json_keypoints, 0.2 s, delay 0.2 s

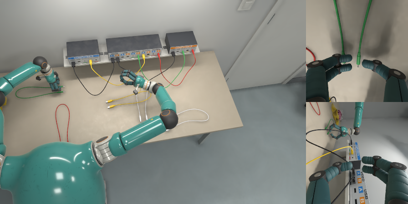R 513 -372 205, 48 87 10, -5 -9 99, 19, tips 0 -18 129, 12 18 131, -12 18 131. L 617 10 20, -9 -16 -98, 100 -4 -8, 20, tips 0 19 130, 12 -18 130, -12 -18 131. Base. Camera -220 -287 1347, 42 -18 -89, -22 -97 10
{"right": {"points": [456.0, -476.9, 192.9, 514.1, -370.3, 185.9, 512.3, -374.0, 225.1], "thumb": [0.0, -18.4, 129.4], "index": [11.5, 17.8, 130.6], "middle": [-11.5, 18.4, 130.8]}, "left": {"points": [627.2, 29.8, 137.6, 637.1, 9.8, 18.0, 596.8, 11.2, 21.2], "thumb": [0.0, 19.5, 129.8], "index": [11.5, -18.1, 130.3], "middle": [-11.5, -18.1, 130.5]}, "base": [0.0, 0.0, 0.000]}

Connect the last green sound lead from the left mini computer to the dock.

{"right": {"points": [456.1, -477.0, 192.6, 514.2, -370.4, 186.0, 512.3, -374.1, 225.0], "thumb": [0.0, -18.4, 129.5], "index": [11.5, 17.6, 130.6], "middle": [-11.5, 18.3, 130.9]}, "left": {"points": [630.0, 29.6, 116.0, 640.1, 9.6, -3.6, 599.7, 11.1, -0.4], "thumb": [0.0, 19.3, 129.9], "index": [11.5, -18.2, 130.3], "middle": [-11.5, -17.9, 130.4]}, "base": [0.2, 0.0, 0.000]}
